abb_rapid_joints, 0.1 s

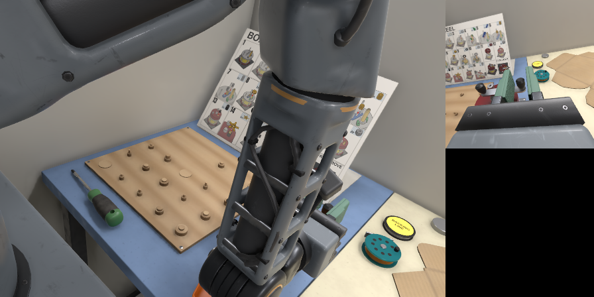R joints 37 51 132 146 94 -2, 475 -181 149, 100 -5 2, -5 -100 1, 24. Torso joints 519. Base. Camera 58 -277 455, 70 49 -52, 64 -75 15
MoveAbsJ [37.0,51.5,131.7,145.9,93.8,-2.1], vmax, fine, tool0;
g_MoveTo 24.2;
Set_torso [519.1];
Set_base [0.0,0.0,0.0];

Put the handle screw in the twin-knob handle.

MoveAbsJ [37.0,51.0,132.0,145.9,93.6,-2.0], vmax, fine, tool0;
Set_base [0.2,0.0,0.0];
